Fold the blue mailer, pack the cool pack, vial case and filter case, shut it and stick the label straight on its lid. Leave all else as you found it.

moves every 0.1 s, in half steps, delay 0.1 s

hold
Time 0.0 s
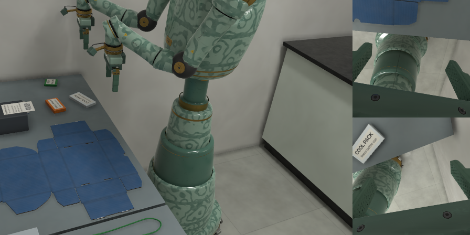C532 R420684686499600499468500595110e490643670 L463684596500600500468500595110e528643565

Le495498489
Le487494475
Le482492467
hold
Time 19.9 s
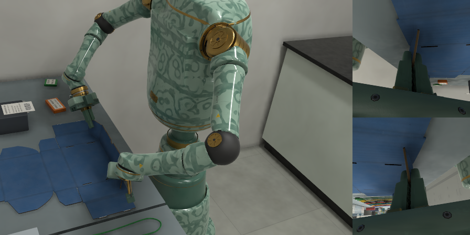C532 R448728583547577457556512582002e443652665 L483728514492577563401488503002e544649460

R490498476515438520500 L475498508475562502500
R494498474513436516500 L477498512478562500500
R497498473514436512500 L478498516482564499500
R501500471513436510500 L479498517484566498500
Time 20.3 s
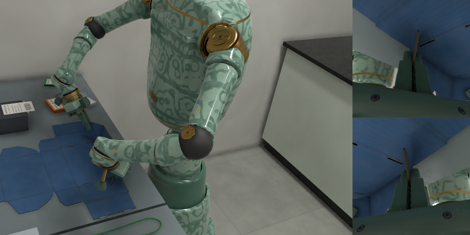C532 R446727578550585486510510599002e436652648 L478727516518585549414490550002e526649465

R504500472513434510500 L480498519486566497500
R508500473511434511500 L482500525486566497500
R511500474510434509500 L485500526486566497500
R513500475510434509500 L490502528487566499500
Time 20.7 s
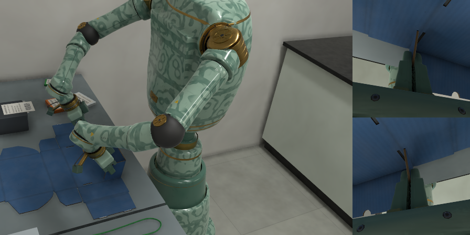C532 R448727573545588516462502593002e434651628 L474727520539588526448498585002e509649476

R514502477510438509500 L494502526487562499500
R509502485505460507500 L497502519492540501500
hold
hold
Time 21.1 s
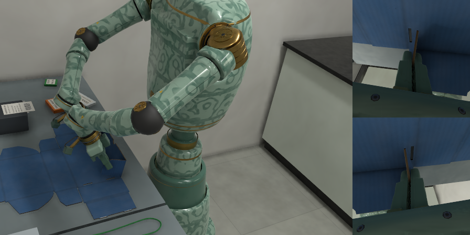C532 R450727569531588535432495573002e436651617 L473727524547588504481506598002e501648484

R500502500
R500500500500500500500
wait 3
R500500500500500500518 L500502500501500502518
hold
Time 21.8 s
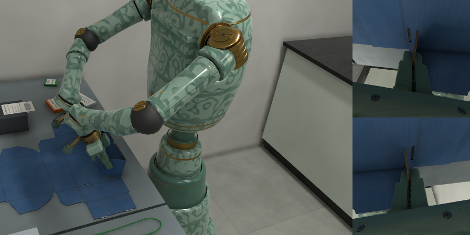C532 R450727569531588535432495573017e436651617 L472727524546588504481506598020e501648484

L501500502
hold
R503498501500502500530 L501498502500496500530
R499498507494522502500 L504498494502478506500
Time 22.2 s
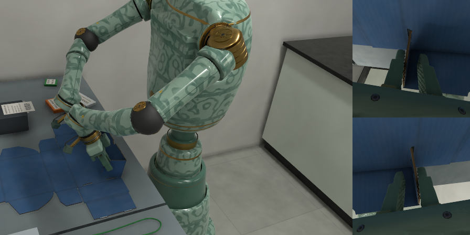C532 R450727569531588535433495574049e436651617 L472727524546589504480506598049e501648484

R493496518486546504523 L510496483507454512523
R487472525479556507500 L513470473509444520500
R486440528472552512505 L512436471507446527505
R503426527465528525500 L522424486503472542500
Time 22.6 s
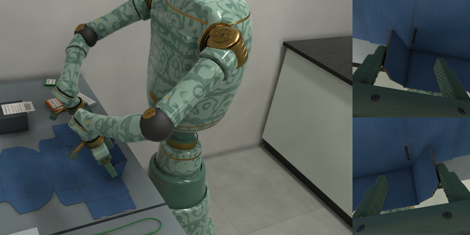C532 R447721573535593511461504592077e432648636 L474721519529593522448496585077e514645469

R527430528462502540503 L538432503493500555503
R509448516468488542500 L518450497487512551500
R465470499479488533500 L478472473487512536500
R420496484493492520500 L436496446488508518500
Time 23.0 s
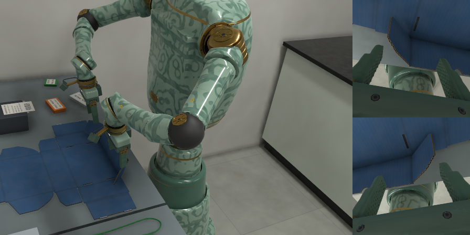C532 R448710577512599490458514590080e432643654 L478710518498599515452486587080e528640459

R395512477505496511500 L416510433489504505500
R387518474509498507500 L410516429490500498500
R390518475510500504500 L410518429491500495500
R398534473508500503500 L415534438491500495500
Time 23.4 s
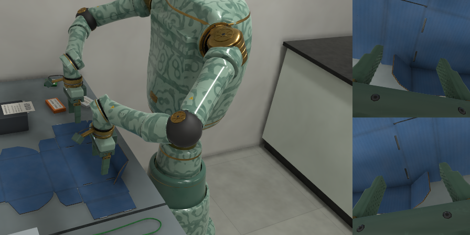C532 R425713571504600493455508589080e430642645 L459713503496600507455492589080e521639462

R410554471506500504500 L419554447492500497500
R431580470 L433580465
R456592473 L451594481
R480570483501500502500 L474570496
